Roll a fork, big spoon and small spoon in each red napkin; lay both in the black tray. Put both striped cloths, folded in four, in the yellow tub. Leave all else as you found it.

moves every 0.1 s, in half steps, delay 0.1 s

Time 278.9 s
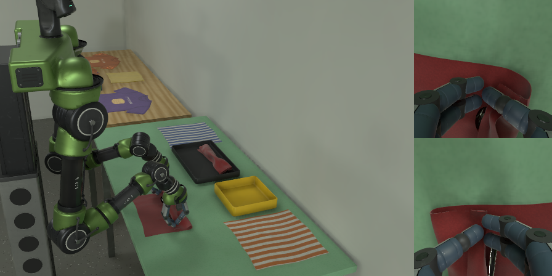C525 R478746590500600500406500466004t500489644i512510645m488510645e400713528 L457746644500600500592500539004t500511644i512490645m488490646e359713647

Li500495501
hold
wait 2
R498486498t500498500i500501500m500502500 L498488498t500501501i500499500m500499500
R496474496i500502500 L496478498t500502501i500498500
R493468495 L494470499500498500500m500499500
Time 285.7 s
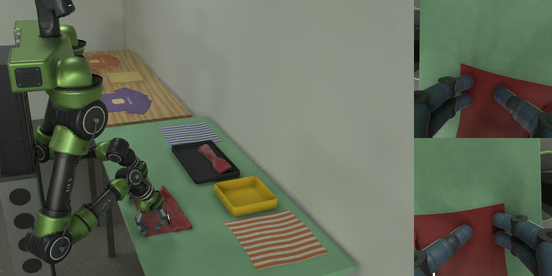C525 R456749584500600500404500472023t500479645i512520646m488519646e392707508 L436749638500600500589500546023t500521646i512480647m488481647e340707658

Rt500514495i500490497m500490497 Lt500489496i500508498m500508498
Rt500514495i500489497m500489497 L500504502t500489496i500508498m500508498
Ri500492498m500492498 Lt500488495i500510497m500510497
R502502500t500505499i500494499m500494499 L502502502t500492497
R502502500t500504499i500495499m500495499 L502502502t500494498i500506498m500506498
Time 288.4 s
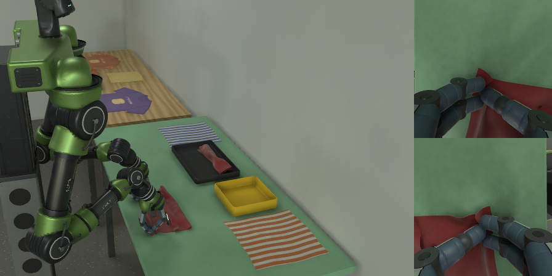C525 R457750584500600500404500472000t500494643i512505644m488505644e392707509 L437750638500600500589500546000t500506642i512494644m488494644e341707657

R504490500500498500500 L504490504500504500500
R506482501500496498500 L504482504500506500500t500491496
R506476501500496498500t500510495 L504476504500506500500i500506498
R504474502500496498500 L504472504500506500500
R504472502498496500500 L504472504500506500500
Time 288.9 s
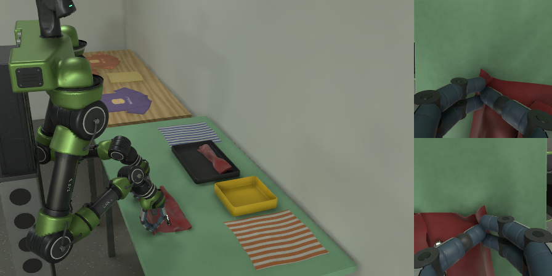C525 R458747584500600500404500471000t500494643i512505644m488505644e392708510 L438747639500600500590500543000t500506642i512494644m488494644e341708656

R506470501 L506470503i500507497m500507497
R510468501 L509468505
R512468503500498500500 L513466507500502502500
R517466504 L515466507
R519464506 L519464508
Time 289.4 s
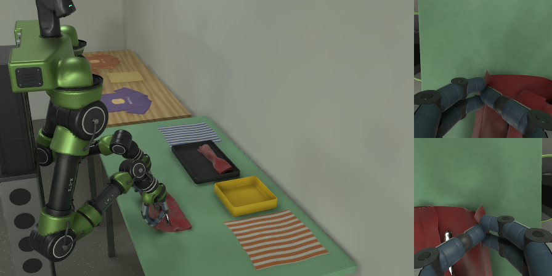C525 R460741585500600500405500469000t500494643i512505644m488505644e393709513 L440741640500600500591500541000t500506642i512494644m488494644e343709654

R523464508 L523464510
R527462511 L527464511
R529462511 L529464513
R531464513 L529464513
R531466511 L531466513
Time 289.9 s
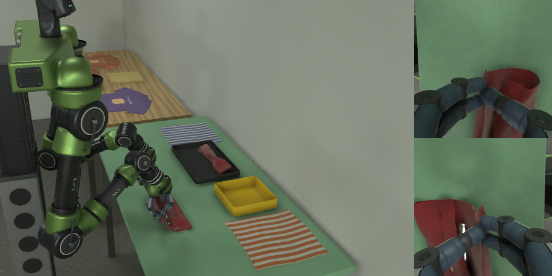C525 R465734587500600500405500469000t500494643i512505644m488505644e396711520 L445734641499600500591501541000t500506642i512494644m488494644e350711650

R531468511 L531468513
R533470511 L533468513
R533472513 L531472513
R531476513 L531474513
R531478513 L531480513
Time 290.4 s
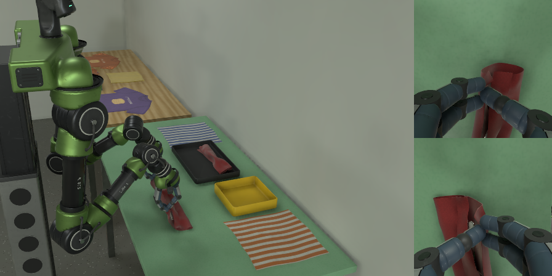C525 R472728589500600500405500469000t500494643i512505644m488505644e402714528 L452728644499600500591501541000t500506642i512494644m488494644e360714647

R529482511 L529484513
R529486509 L527488511
R527490509 L527488511
R525492510 L525490510
R523492510 L523492510
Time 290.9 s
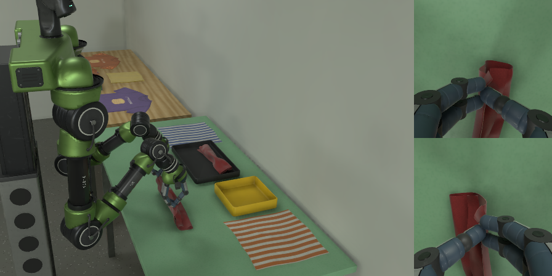C525 R478725592500600500405500469000t500494643i512505644m488505644e408715535 L458725646499600500591501541000t500506642i512494644m488494644e368715646

R523494508 L521494510
R521494508 L521496508
L515496507
hold
R502498500
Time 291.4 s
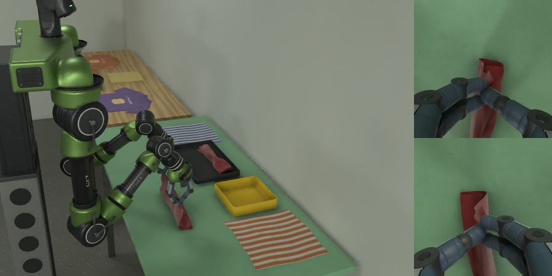C525 R482724593500600500405500469000t500494643i512505644m488505644e412715539 L462724648499600500591501541000t500506642i512494644m488494644e374715645

hold
hold
hold
hold
hold
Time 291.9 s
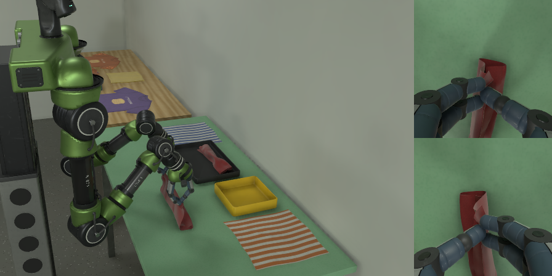C525 R482724593500600500405500469000t500494643i512505644m488505644e412715539 L462724648499600500591501541000t500506642i512494644m488494644e374715645

hold
hold
hold
hold
hold
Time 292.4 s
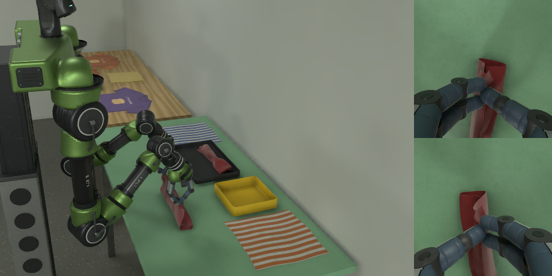C525 R482724593500600500405500469000t500494643i512505644m488505644e412715539 L462724648499600500591501541000t500506642i512494644m488494644e374715645

hold
hold
hold
hold
hold
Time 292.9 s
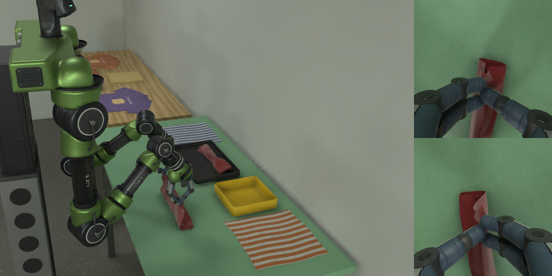C525 R482724593500600500405500469000t500494643i512505644m488505644e412715539 L462724648499600500591501541000t500506642i512494644m488494644e374715645

R504500502498500502500 L504500502498500502500
R510500503499500506500 L511500505496500504500
R517500506497500508500 L519500508497500506500
R521502506497500510500 L521502510497500508500
R523504508495500513500 L523504510495500511500
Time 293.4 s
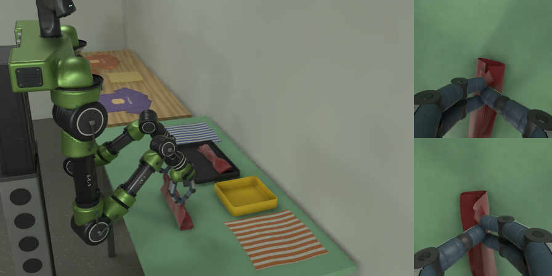C525 R484724594497600499405497469000t500494643i512505644m488505644e414715541 L464725649497600498591504541000t500506642i512494644m488494644e377715645

R523506508495500513500 L523506510495500513500
R525506508495500515500 L525506510495500513500
R525508510495500515500 L527508511493500513500
R527512509495502515500 L529512511493500513500
R529516511495500515500 L529514513493500515500
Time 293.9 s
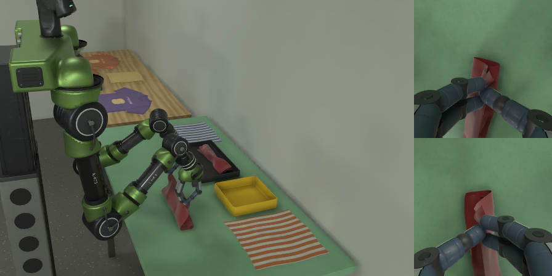C525 R489726596487599496406487469000t500494643i512505644m488505644e421715547 L469726651488599495591513540000t500506642i512494644m488494644e386715645

R529520511494500517500 L529520513493500515500
R531524511494500517500 L529524513492500517500
R529528511494500519500 L529528513492500517500
R529532511494500519500 L527532513492500517500
R527534509494500519500 L525534512492500519500
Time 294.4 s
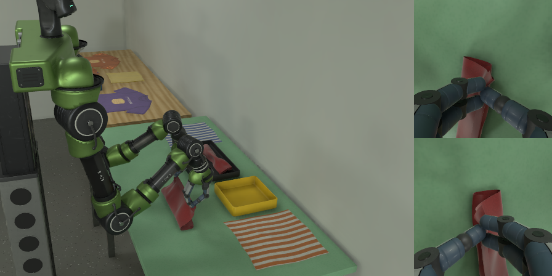C525 R495731598476597492408474470000t500494643i512505644m488505644e429713552 L475731653477597490588525540000t500506642i512494644m488494644e396713646

R525534508494500519500 L525534510492500519500
R523532508494500519500 L523534510492500519500
R521534506494500519500 L521532508492500519500
R519532506494500519500 L517532508492500517500
R517532504494500517500 L515530507491500515500
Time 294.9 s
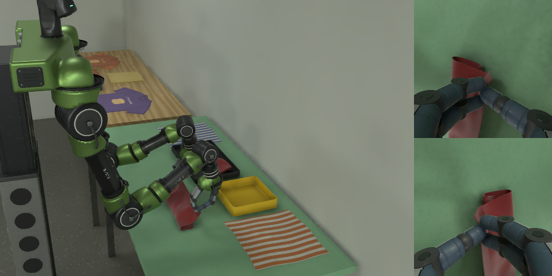C525 R499738600463592488413461471000t500494643i512505644m488505644e437711556 L480738655464592484584539538000t500506642i512494644m488494644e404711648

R513528505495500513500 L513528507493500513500
R511526505497500510500 L511528505495500511500
R508524503497500508500 L508524503497500508500
R508524501 L506524503
R508522501498500504500 L506522503498500504500
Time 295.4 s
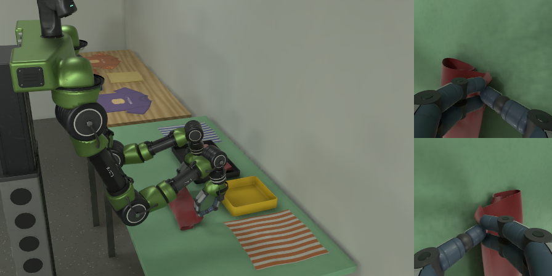C525 R502743601455588485417452472000t500494643i512505644m488505644e442709559 L483743656456588480580548536000t500506642i512494644m488494644e410709649

R506520501 L506520503
R504514502500500502500
R500508500 L500506500
L498502500500500500500
hold
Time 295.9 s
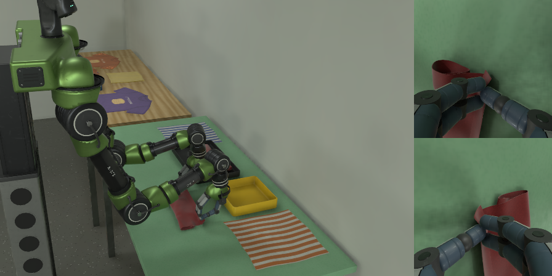C525 R503747601453587485418450473000t500494643i512505644m488505644e444708560 L484746656455587480580549535000t500506642i512494644m488494644e411709649

hold
hold
hold
R500496498t500508497i500494498m500494498 L498496500t500492497i500505498m500505498
R498492498t500501499i500501500m500500499 L498492500t500499500i500499500m500499500
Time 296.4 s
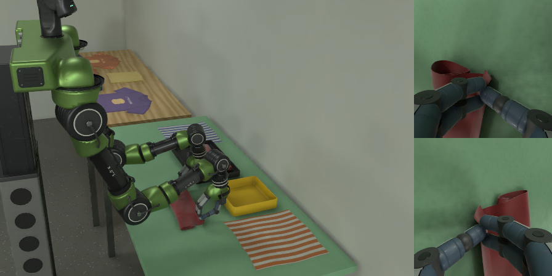C525 R503747601453587485418451473000t500494643i512505644m488505644e443709560 L484747656455587480580549535000t500506642i512494644m488494644e411709649

R498490498t500490502i500510502m500510502 L498490500t500510502i500491502m500491502
R498490498t500487502i500512502m500513502 L498488500t500513503i500489502m500488502
R498492500t500488503i500511502m500512502 Lt500512503i500490502
Rt500494501i500506501m500506501 Lt500506501
Ri500502500
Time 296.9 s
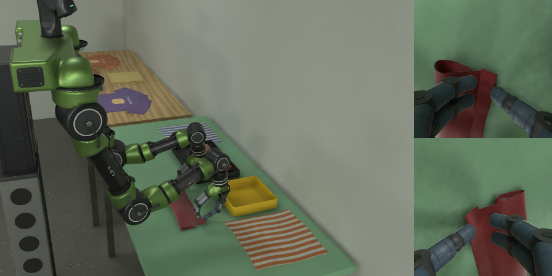C525 R503745601453587485417451473018t500482645i512517646m488517647e444708560 L484745656455587480580549535018t500518646i512483646m488483646e411709649

Li500499500
hold
hold
hold
hold
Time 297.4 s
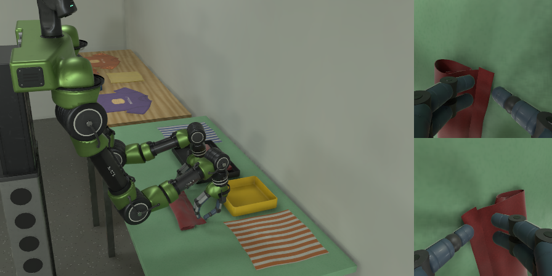C525 R503745601453587485418451473020t500481645i512518646m488518647e444708560 L484745656455587480580549535020t500519645i512482647m488482646e412709649

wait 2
R500484500501502494500t500499500i500501500m500501500 L500490500502500496500
R502470502503502488500t500498500i500502500m500502500 L500480500503500492500t500501500i500499500m500499500
R500458504506500481500i500502500m500502500 L502470502507500485500
R496456504506500479500t500497500i500504500m500504500 L500464502508498483500
R491458509508500475500 L500460504510498479500
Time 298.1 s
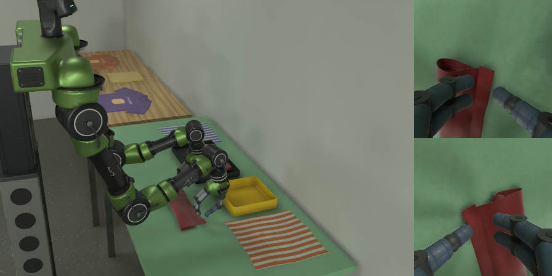C525 R504741602459590486414457472023t500479645i512520646m488520647e443709559 L484742656459589482582545536022t500520645i512481647m488481646e411709649

R485464514509500473500t500496500i500504500m500504500 L501456506510498479500
R467470527509500471500t500496500i500504500m500504500 L499454512512500477500
R446474544511500471500t500496500i500504500m500504500 L498452520512500475500t500501500i500499500m500499500
R425480558511500471500t500495500i500505500m500505500 L491454533513498473500
R416484565511500471500 L484454544513498473500
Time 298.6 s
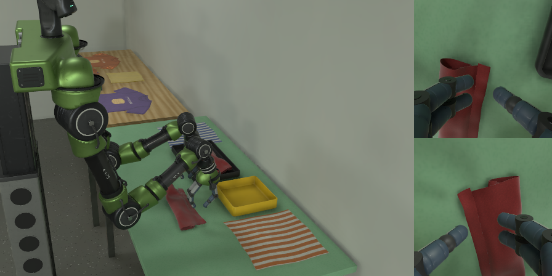C525 R499735607476597492408475470035t500473645i512525647m488526647e435711557 L485734659474596488587529540023t500521645i512481647m488481646e406711648

R418492563509500473500t500496500i500504500m500504500 L479456554513498473500
R425500558508500475500t500496500i500504500m500504500 L478460559512496475500
R437510551506500479500 L478466561512496479500
R446518544506500483500t500497500i500503500m500503500 L478472559510496481500
R455524537505500487500 L478476557510498483500
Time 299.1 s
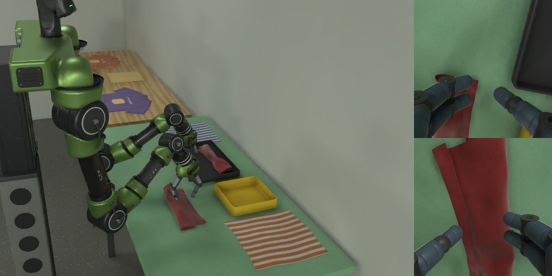C525 R485734619494600497405493469046t500468645i512531647m488531647e424714553 L482726670491600495590510543024t500521645i512480647m488480647e399713649

R463526530505500489500 L479480550509498485500
R474518521i500501500 L486484536
hold
R492504503 L497496506502500498500
hold
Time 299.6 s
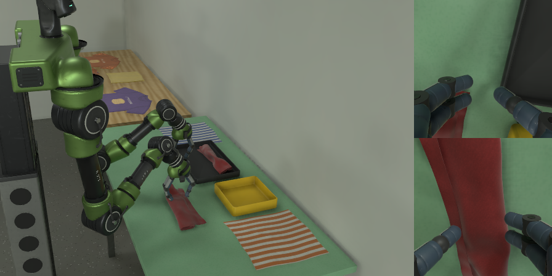C525 R479738624500600499405500469049t500466645i512533647m488532647e420715551 L479723678499600499590501544024t500521645i512480647m488480647e394714650

R498500498
L498498498
hold
hold
L498498498
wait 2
R498502498t500498500i500502500m500503500
R496506498500498500500
R496510498t500496500i500504500m500504500
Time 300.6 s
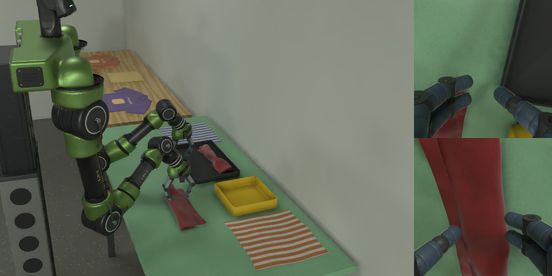C525 R479738624500600500405499469050t500466645i512533647m488533647e420715551 L479723678500600500590500544024t500521645i512480647m488480647e394714650

R494512499500496500500
R494514499t500497500i500503500m500503500
R496514498t500498500i500503500
R496514498502498498500i500502500
R498514498t500499500
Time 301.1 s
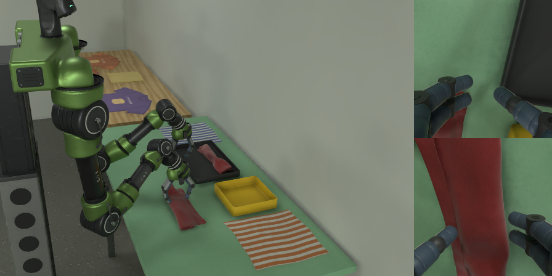C525 R478741624499600499405499468058t500462645i512537646m488537647e419715550 L479723678500600500590500544024t500521645i512480647m488480647e394714650

R498514496
R498514498
R498514498
R498514498
R498514498
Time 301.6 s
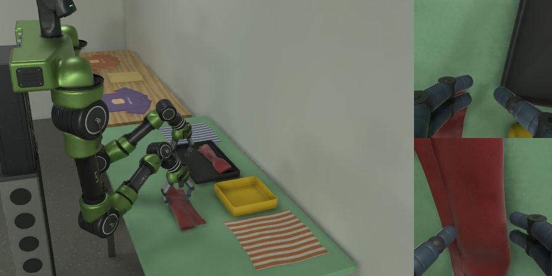C525 R478744624500600500406500467060t500461645i512538646m488538647e418715548 L479723678500600500590500544024t500521645i512480647m488480647e394714650

R498514498
R498514500
R498514500
R498512500
R500506498
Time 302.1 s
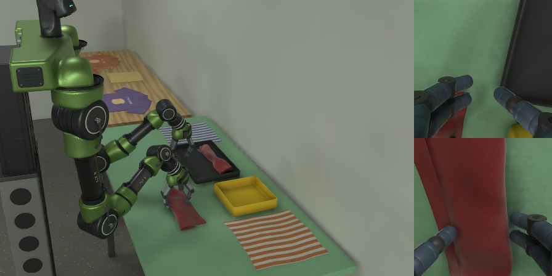C525 R478747624500600500406500467060t500461645i512538646m488538647e418715547 L479723678500600500590500544024t500521645i512480647m488480647e394714650

hold
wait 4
R498500498
R498502498t500504500i500496500m500496500
Rt500505500i500495500m500495500
R498502500t500505500i500495500m500495500
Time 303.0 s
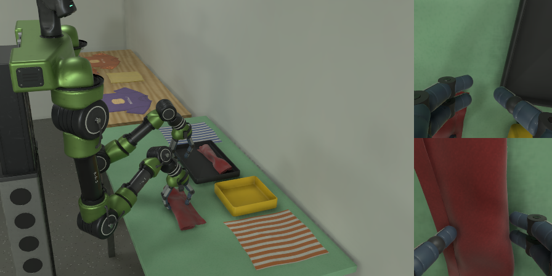C525 R478748624500600500406500467059t500462645i512538646m488537647e418715547 L479723678500600500590500544024t500521645i512480647m488480647e394714650

Rt500505500i500495500m500495500
Rt500505500i500495500m500495500
Rt500505500i500495500m500495500
Rt500505500i500495500m500494500
Rt500505500i500495500m500494500
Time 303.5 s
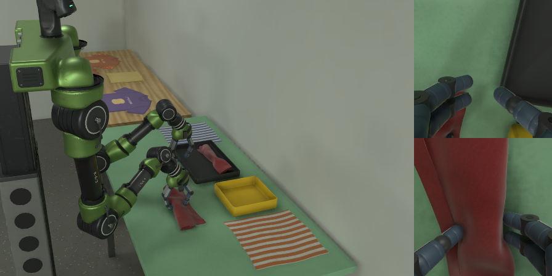C525 R478748624500600500406500467043t500469646i512530647m488530647e418715547 L479723678500600500590500544024t500521645i512480647m488480647e394714650

Rt500505500i500495500m500494500
Rt500505500i500495500m500494500
Rt500505500i500495500m500494500
Rt500505500i500495500m500494500
Rt500505500i500495500m500494500
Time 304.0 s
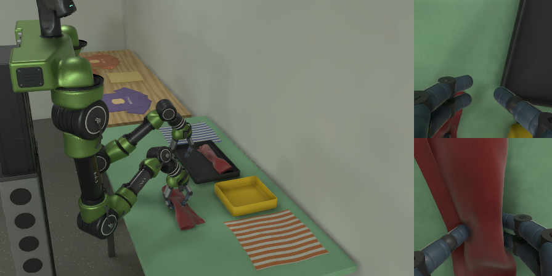C525 R478748624500600500406500467028t500476646i512523647m488521647e418715547 L479723678500600500590500544024t500521645i512480647m488480647e394714650

Rt500505500i500495500m500494500
Rt500505500i500495500m500493499
Rt500506500i500495500m500493499
Rt500506500i500495500m500493499
Rt500506500i500495500m500494500
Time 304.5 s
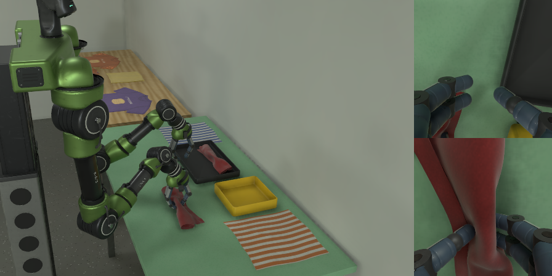C525 R478748624500600500406500467014t500483646i512516647m488514647e418715547 L479723678500600500590500544024t500521645i512480647m488480647e394714650

Rt500500499i500495500m500493499
Rt500499499i500494500m500493499
Ri500494499m500493499
Ri500494500m500494500
Ri500494500m500494500
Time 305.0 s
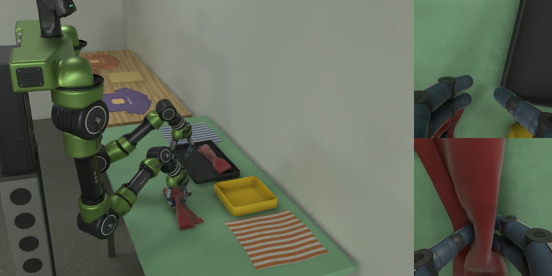C525 R478748624500600500406500467007t500484646i512509647m488507647e418715547 L479723678500600500590500544024t500521645i512480647m488480647e394714650

Ri500494500m500494499
Rm500497499
Rt500507498i500494497m500494497
Rt500512496i500491495m500490495
Rt500515494i500489494m500488494
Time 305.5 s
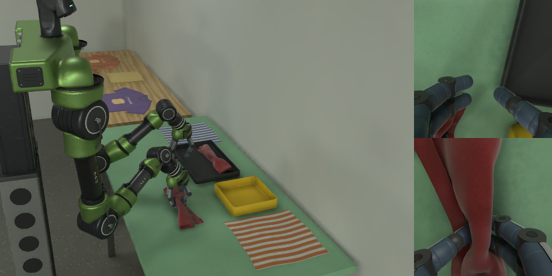C525 R478748624500600500406500467003t500483646i512504648m488503647e418715547 L479723678500600500590500544024t500521645i512480647m488480647e394714650

hold
hold
hold
hold
R498498498t500515493i500489494m500487493
R498496498t500516493i500488494m500486493
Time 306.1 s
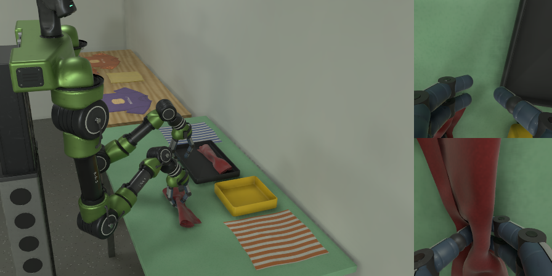C525 R478748624500600500406500467000t500486645i512502646m488501647e418715547 L479723678500600500590500544024t500521645i512480647m488480647e394714650

R498494498
R500492498
R500490498
R500488498
R498488498
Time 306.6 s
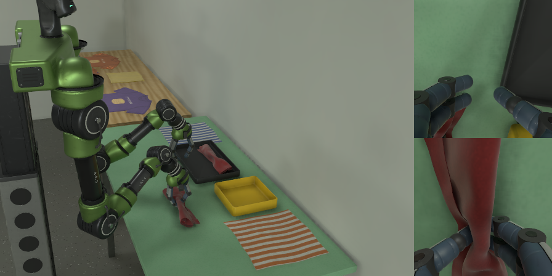C525 R478747624500600500406500467000t500487645i512502646m488501647e418715547 L479723678500600500590500544024t500521645i512480647m488480647e394714650

R498488498
R498488498
R500486500
R500486500
R500488500
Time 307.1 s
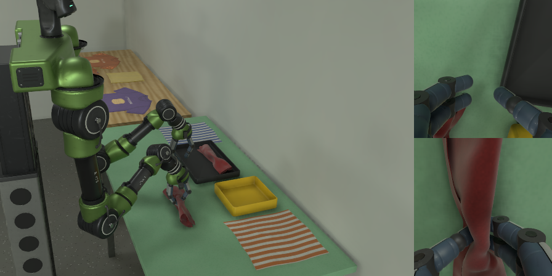C525 R478745624500600500406500467000t500487645i512501646m488501647e418715547 L479723678500600500590500544024t500521645i512480647m488480647e394714650

R498488498
R498490498500500502500
R498490498
R498492498
hold
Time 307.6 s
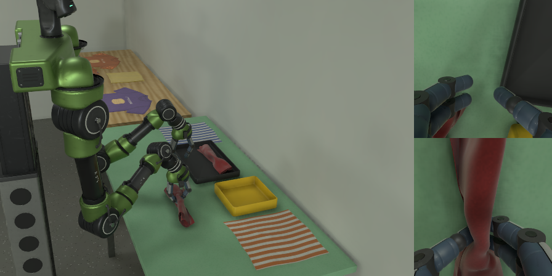C525 R478743624500600500406500467000t500487645i512501646m488501647e419715548 L479723678500600500590500544024t500521645i512480647m488480647e394714650

hold
hold
hold
hold
hold
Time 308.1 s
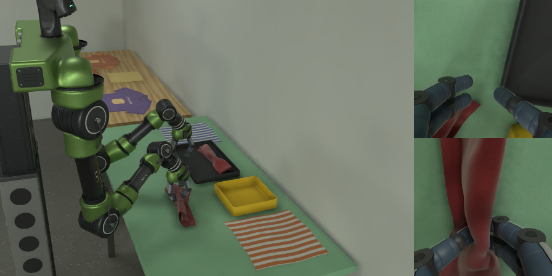C525 R478743624499600500406499467000t500487645i512501646m488501647e419715548 L479723678500600500590500544024t500521645i512480647m488480647e394714650

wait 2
R500492498
R500486498
R500480500500500498500
R500480500
R500478500
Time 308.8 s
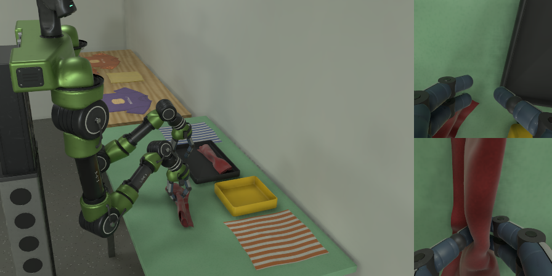C525 R478742624500600500406500467000t500487645i512501646m488501647e419715549 L479723678500600500590500544024t500521645i512480647m488480647e394714650

R500476500
R500472500
R502470502
R504470502
R506470503
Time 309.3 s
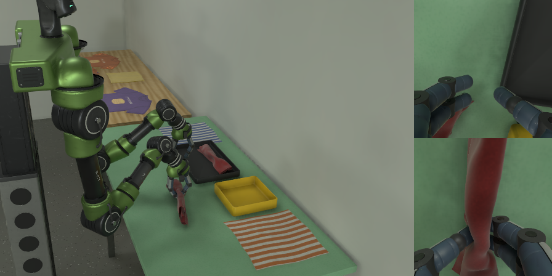C525 R479737624500600500406500467000t500487645i512501646m488501647e420715550 L479723678500600500590500544024t500521645i512480647m488480647e394714650

R508470503
R511472505
R513474505
R513476507
R513478505
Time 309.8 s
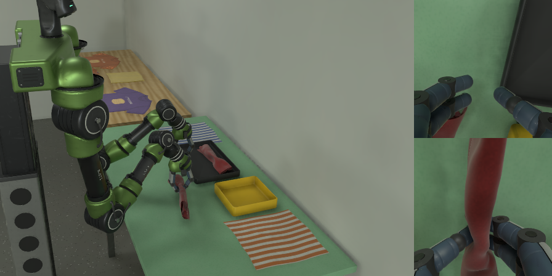C525 R481732625500600500406500467000t500487645i512501646m488501647e422714554 L479723678500600500590500544024t500521645i512480647m488480647e394714650

R513480507
R513484507
R511486505
R508490503
hold
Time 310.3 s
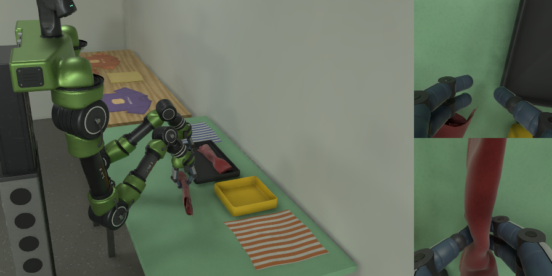C525 R483728626500600500406500467000t500487645i512501646m488501647e425713557 L479723678500600500590500544024t500521645i512480647m488480647e394714650

hold
hold
hold
R498498498
hold
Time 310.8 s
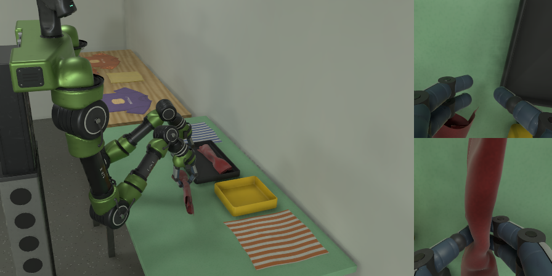C525 R484728627500600500406500467000t500487645i512501646m488501647e425713558 L479723678500600500590500544024t500521645i512480647m488480647e394714650

hold
hold
B500502500
B500504500
B500506500
